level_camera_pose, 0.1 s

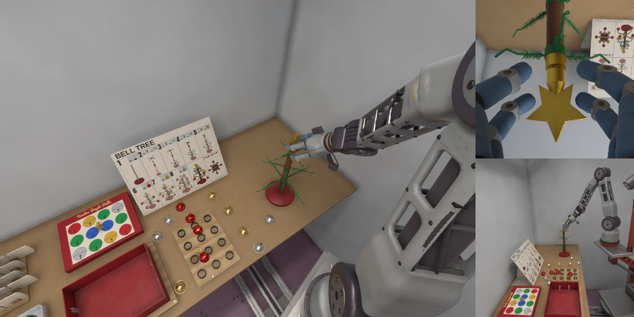R 211 597 535, -39 74 55, -81 1 -58, 43, tips 18 -30 147, 18 30 147, -18 30 147, -18 -29 147. Base. Camera 939, 0 78 63, 100 0 0
R553649384461574555419501442043t500500500i500500500m500500500r500500500 B500500500

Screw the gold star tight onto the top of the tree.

R555647380461574555419501441051t500495500i500505500m500505500r500494500
